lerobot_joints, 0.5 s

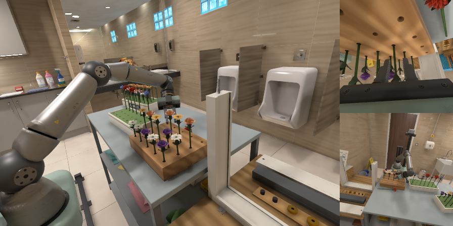R joints -22 49 -15 65 -23 99 133, 591 14 257, -38 -62 -68, 85 -53 0, 28. Torso joints 440. Base. Camera 195 -581 566, 52 78 -35, 81 -58 -10
{"j1.pos": -21.6, "j2.pos": 49.0, "j3.pos": -15.4, "j4.pos": 64.7, "j5.pos": -23.1, "j6.pos": 99.2, "j7.pos": 132.7, "grip.pos": 25, "t1.pos": 439.6, "forward.pos": 0.0, "left.pos": 0.0, "turn_left.pos": 0.0}

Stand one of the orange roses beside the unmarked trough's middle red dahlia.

{"j1.pos": -19.6, "j2.pos": 48.4, "j3.pos": -14.5, "j4.pos": 72.6, "j5.pos": -23.2, "j6.pos": 94.1, "j7.pos": 137.0, "grip.pos": 25, "t1.pos": 439.4, "forward.pos": 0.0, "left.pos": -0.1, "turn_left.pos": 0.0}
